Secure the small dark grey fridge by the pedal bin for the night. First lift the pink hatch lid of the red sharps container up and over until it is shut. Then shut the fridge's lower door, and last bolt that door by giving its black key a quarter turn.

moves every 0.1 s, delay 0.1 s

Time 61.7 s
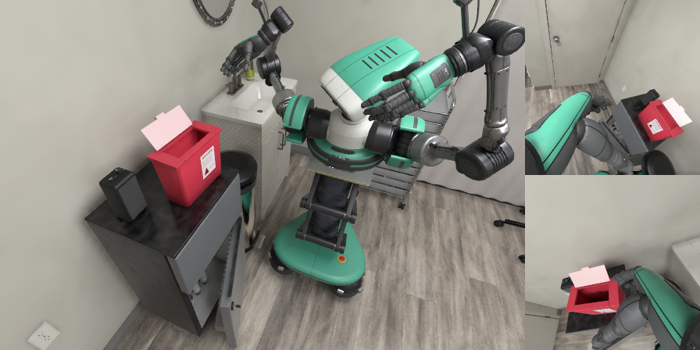C542 R476593490459559430429528565096t515488623i521606624m504606625r487607622l472604602e507620564 L564571398442558557557480579096t515512623i521394624m504394625r487393622l472396602e644615394

hold
Rt507504501i500503499m500501500
Rt537527501i501509496m500509499r500504499
Rt558557487i503525486m500522495r499513495l497504497
Rt550582467i505530479m500539482r497528485l494509493
Rt511588453i505530475m500535479r496531480l490516486
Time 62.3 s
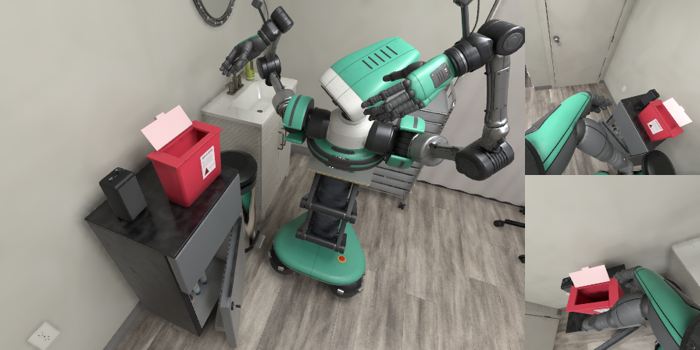C542 R476593490459559430429528565082t564525619i523621617m504622623r487615619l471605602e507620564 L564571398442558557557480579096t515512623i521394624m504394625r487393622l472396602e644615394

Rt486562464i503516485m501522484l491516485
Rt479531482i501505494m501507493r498509492l494508492
Rt487510496i500497502m500501499l497503496
Rt498501499i499480512m500488509r500495504l499500499
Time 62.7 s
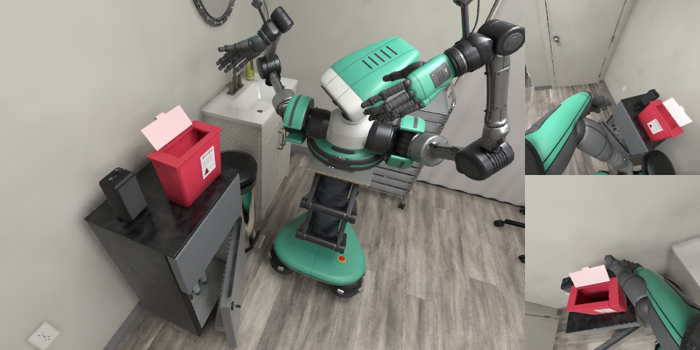C542 R476593490459559430429528565033t563599577i526641600m504651604r483642601l462619590e507620564 L564571398442558557557480579096t515512623i521394624m504394625r487393622l472396602e644615394

Rt504497501i498460510m500464516r501477513l501492504
Rt502497503i497450500m500444510r503453512l504473508
Rt504496502i498462492m500449498r503450503l506458502
Ri499482492m500470492r502463494l505464496
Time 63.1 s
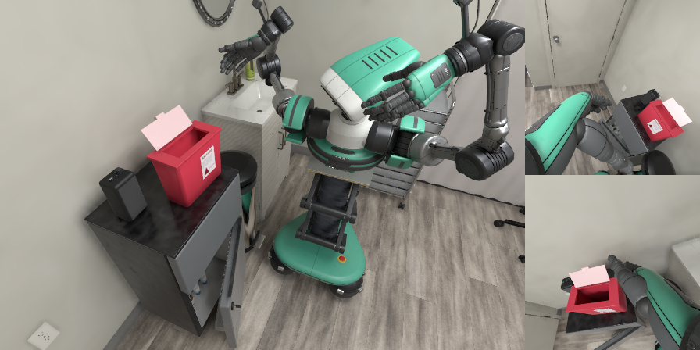C542 R476593490459559430429528565000t562599578i524599613m504615620r484617614l463607598e507620564 L564571398442558557557480579096t515512623i521394624m504394625r487393622l472396602e644615394

Ri500494496
Rt501498501m500497498r500493496l501494497
Rr500497497l501497497
R495501495502499501500
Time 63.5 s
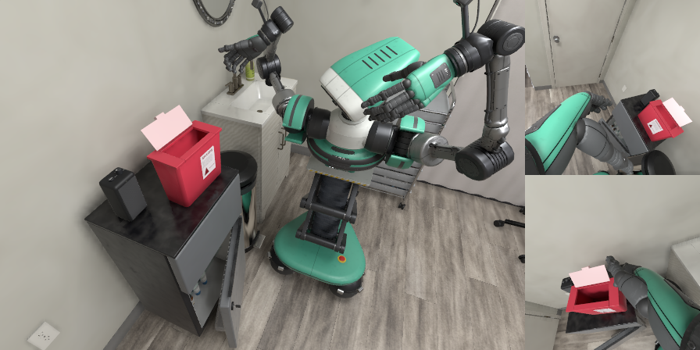C542 R476593490459559430429528565000t564596579i523580605m504585611r486580607l468571593e507620564 L564571398442558557557480579096t515512623i521394624m504394625r487393622l472396602e644615394

R488503488506498502500l500498498
R478506478510497503500
R470508470513495504500
R465510466515494504500
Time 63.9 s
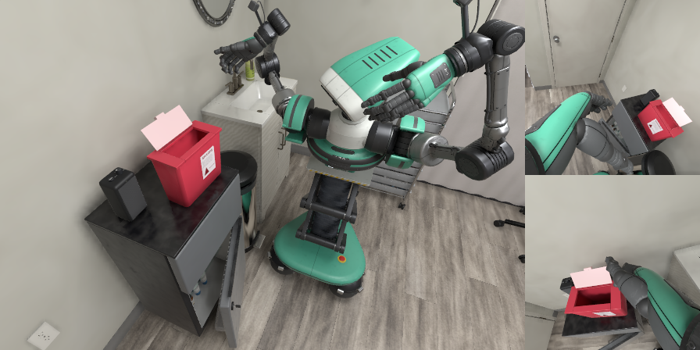C542 R471595486460563434427521565000t564595580i523580605m504585611r486579605l469569591e505618562 L564571398442558557557480579096t515512623i521394624m504394625r487393622l472396602e644615394

R464511467517494505500
R463511470517495505500
R463511473517495505500
R462511477517495504500
